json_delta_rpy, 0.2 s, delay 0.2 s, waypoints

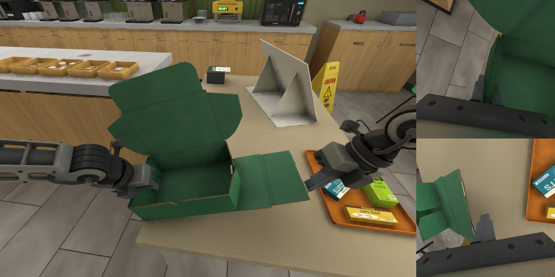R 376 -240 886, 12 38 -91, 4 -92 -38, 0. L 429 163 802, 35 -30 -89, -4 -95 31, 9. Base. Head 0 40. Camera 125 0 1240, 77 0 -64, 0 -100 0

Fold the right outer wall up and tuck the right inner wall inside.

{"right": {"position": {"x": 2.1, "y": 23.9, "z": -10.4}, "rotation": {"roll": 9.4, "pitch": -0.3, "yaw": 1.0}}, "left": {"position": {"x": 0.4, "y": 0.0, "z": -0.7}, "rotation": {"roll": -0.1, "pitch": -0.4, "yaw": 0.0}, "grip": 0.00}}
